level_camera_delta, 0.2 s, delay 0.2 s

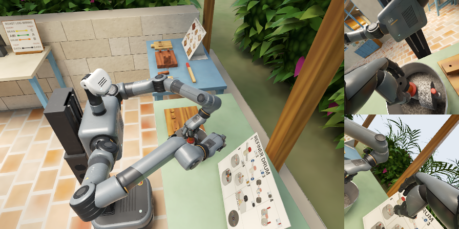R 172 722 580, 37 87 34, 64 -50 58, 36, tips 17 20 123, 26 73 125, 6 73 125, -13 41 66. L 88 869 795, 0 100 0, 90 0 44, 48, tips 16 -15 124, 26 -79 125, 6 -79 124, -13 -41 64. Base. Camera 1011, -1 67 74, 100 2 0

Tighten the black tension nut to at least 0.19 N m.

R500500500500500500499t500500500i500500500m500500500r500500500 L498500500501410500501t500500500i500500499m500500500r500500502 B500500500
